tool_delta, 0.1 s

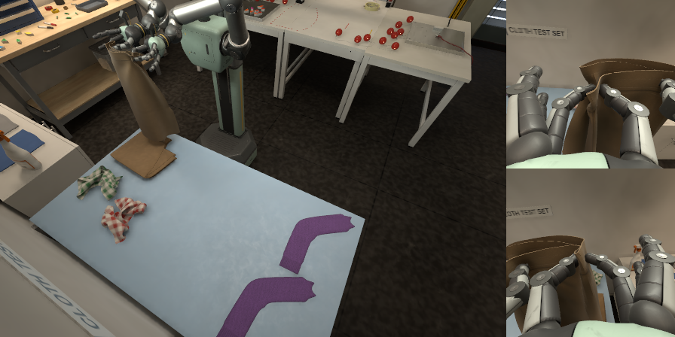R -601 504 1029, -50 3 -87, -87 -1 50, 2, tips 0 -22 143, 23 78 145, 0 -2 143, -23 78 145. L -481 520 961, -50 4 -87, -87 1 50, 1, tips 0 20 144, 23 -77 145, 0 2 145, -23 -77 146. Base. Camera 1824, 0 80 60, 100 0 0

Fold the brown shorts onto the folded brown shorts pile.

R490492488500500500498t500514495i500500500m500482489r500500500 L490492486501500500499t500485495i500500500m500521487r500499499 B500500500
